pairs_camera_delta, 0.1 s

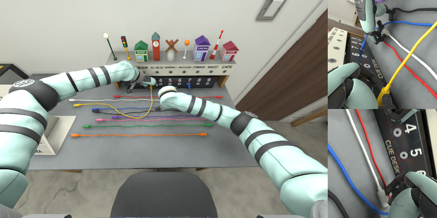R 79 -36 622, 42 50 76, -2 -83 55, 23, tips 14 15 91, 14 64 91, 5 36 62. L -73 -130 649, -3 18 98, -100 7 -4, 2, tips 17 -28 89, 16 -47 92, 5 -38 52. Base. Head 0 46. Camera 502, 0 -55 -83

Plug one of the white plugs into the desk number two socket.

R: position x=+0 y=+6 z=-2 rotation rx=-0.1 ry=+0.1 rz=+0.0 thumb thumb_x=+0 thumb_y=+0 thumb_z=+0 index index_x=+0 index_y=+0 index_z=+0 middle middle_x=+0 middle_y=+0 middle_z=-1 | L: position x=-3 y=-6 z=+4 rotation rx=+0.1 ry=-0.1 rz=-0.2 grip=-2 thumb thumb_x=+1 thumb_y=-17 thumb_z=-9 index index_x=+4 index_y=+16 index_z=-11 middle middle_x=+0 middle_y=+1 middle_z=+1 | base forward=+0 left=+0 turn_left=+0.0 | head pan=+0.2 tilt=-0.1
